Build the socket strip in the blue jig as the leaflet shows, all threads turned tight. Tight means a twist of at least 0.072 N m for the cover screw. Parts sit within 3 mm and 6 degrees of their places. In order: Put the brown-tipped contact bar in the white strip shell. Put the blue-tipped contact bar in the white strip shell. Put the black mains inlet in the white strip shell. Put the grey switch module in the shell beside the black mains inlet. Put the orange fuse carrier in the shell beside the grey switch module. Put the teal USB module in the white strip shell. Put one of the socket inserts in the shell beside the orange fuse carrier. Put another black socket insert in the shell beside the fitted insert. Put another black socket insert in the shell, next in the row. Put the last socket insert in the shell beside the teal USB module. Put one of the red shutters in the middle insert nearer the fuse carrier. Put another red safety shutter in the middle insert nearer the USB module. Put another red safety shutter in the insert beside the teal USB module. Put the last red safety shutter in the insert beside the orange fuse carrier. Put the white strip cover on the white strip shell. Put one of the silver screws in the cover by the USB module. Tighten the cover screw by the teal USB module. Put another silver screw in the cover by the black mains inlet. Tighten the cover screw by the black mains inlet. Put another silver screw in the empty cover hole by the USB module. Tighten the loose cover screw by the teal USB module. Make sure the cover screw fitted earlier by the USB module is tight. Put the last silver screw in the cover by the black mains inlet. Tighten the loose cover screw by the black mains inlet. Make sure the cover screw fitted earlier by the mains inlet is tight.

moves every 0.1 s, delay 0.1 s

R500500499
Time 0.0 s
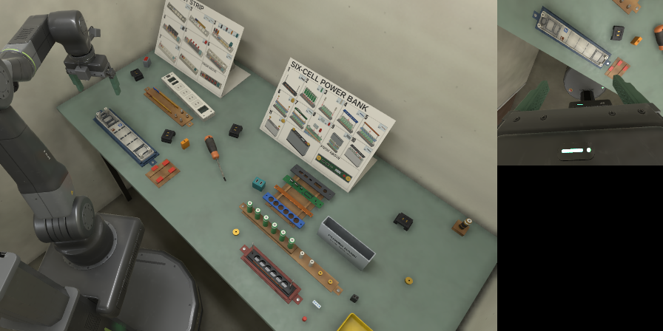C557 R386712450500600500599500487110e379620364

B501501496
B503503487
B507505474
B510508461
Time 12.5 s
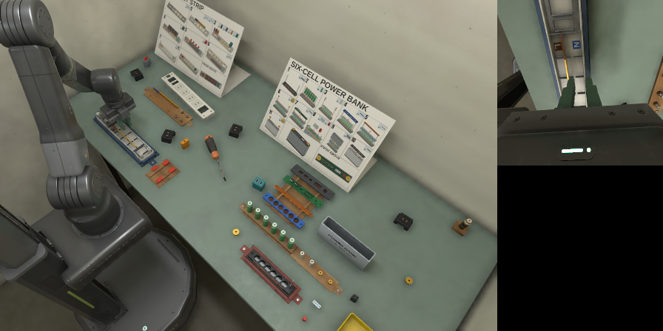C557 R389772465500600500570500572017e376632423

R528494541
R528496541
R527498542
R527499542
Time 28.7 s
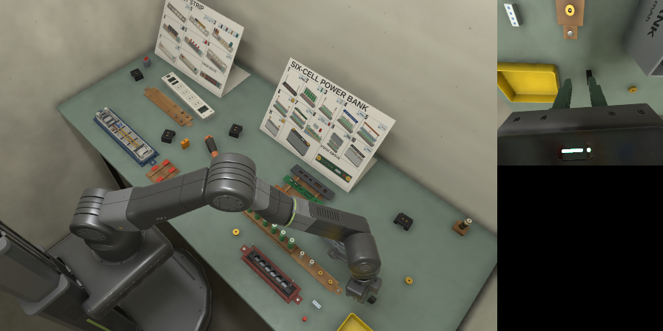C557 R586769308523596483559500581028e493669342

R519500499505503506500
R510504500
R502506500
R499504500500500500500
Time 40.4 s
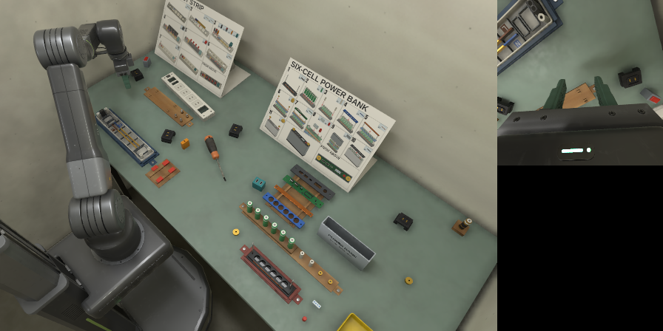C557 R385762513495600499472500596048e386658432

R534500538499519509500
R534501538500519508500
R532503536501518508500
R529505533501517508500
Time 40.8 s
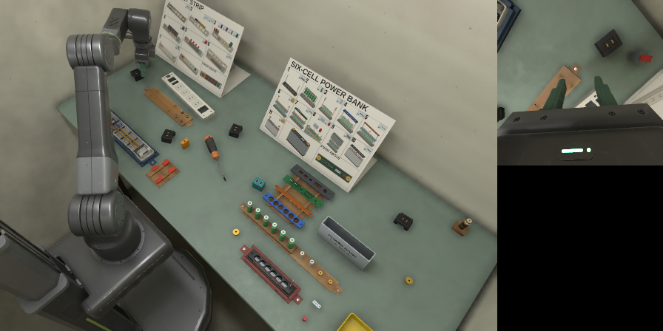C557 R398762527484599499496501600048e398671443

R523508525501514506500
R515510517502510504500
R506509508
R502507501501502501500
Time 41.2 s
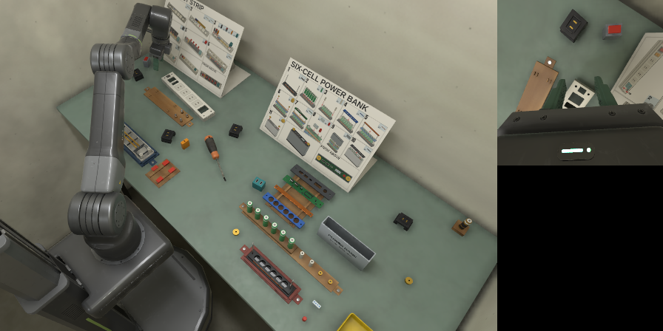C557 R409766541474596505520500598048e405683450

R500505499
R501501499500500500500
hold
hold
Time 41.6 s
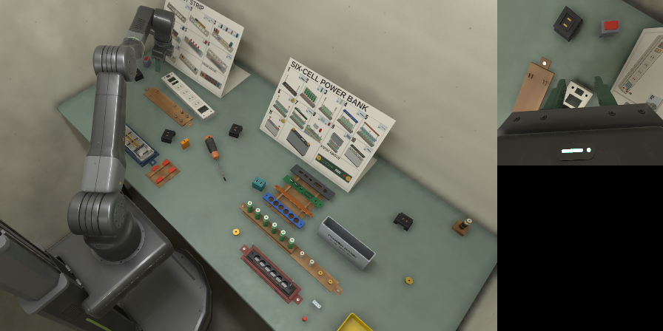C557 R410768542473596506522500598048e406685450

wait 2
R499498498
hold
R499498498
hold
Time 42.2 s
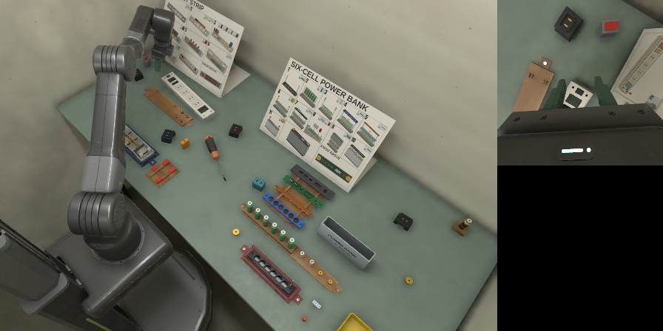C557 R410768541473596506522500598048e406685450

hold
hold
B500504500
B501516500
B501533500
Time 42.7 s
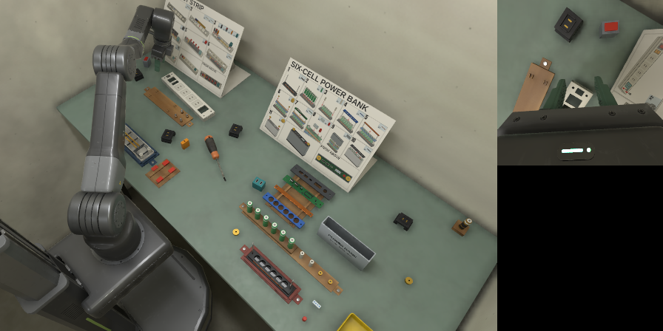C557 R410768541473596506522500598048e406685451

B501546500
B502551500
B502548500
B501538500
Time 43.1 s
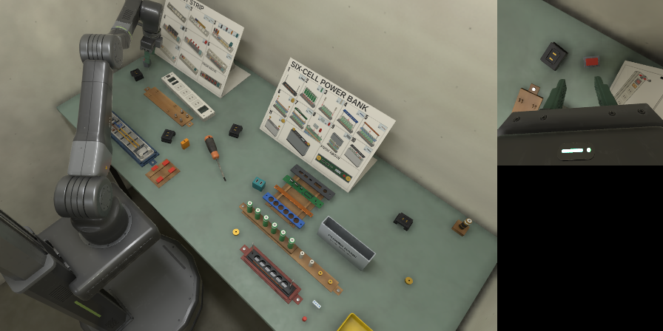C557 R397768554473596506522500598048e394685463

B501522500
hold
hold
hold
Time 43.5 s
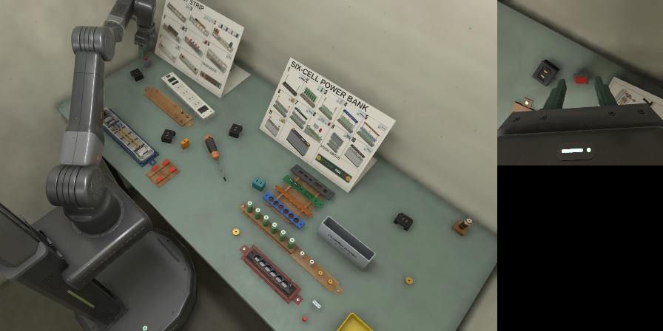C557 R390768562473596506522500598048e387684471

hold
hold
hold
hold
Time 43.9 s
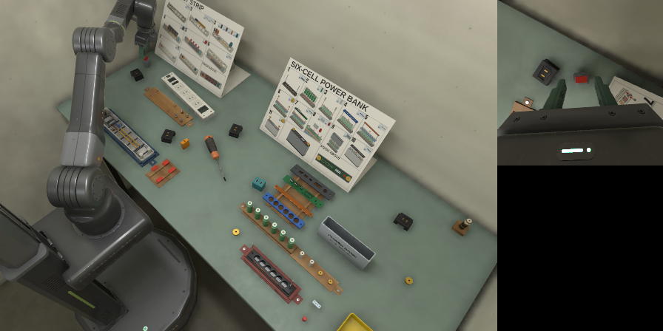C557 R390768562473596506522500598048e387685471

R500505499
R500511500
R500515500
R500514499
R500513498
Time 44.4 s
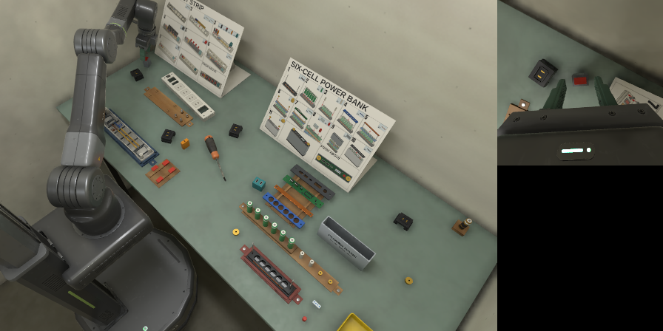C557 R390772562473596506522500598048e387687472

R500510499501501500500
R500509499
R500509498
R500506498
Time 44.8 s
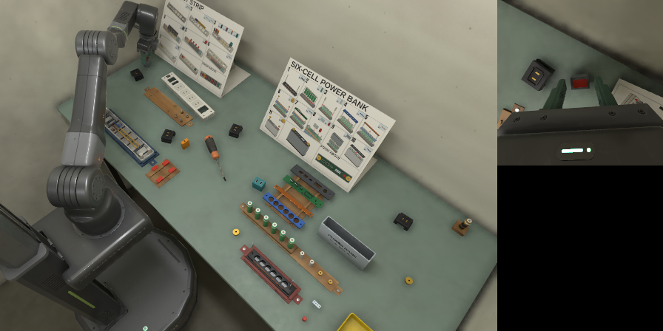C557 R390777562473596506523500597048e387689472

hold
hold
R500499499500500500472
hold
hold
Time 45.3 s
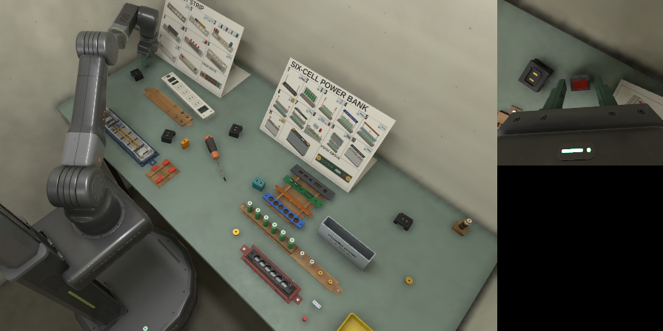C557 R390779562473596507523500597048e387690473

hold
hold
hold
hold
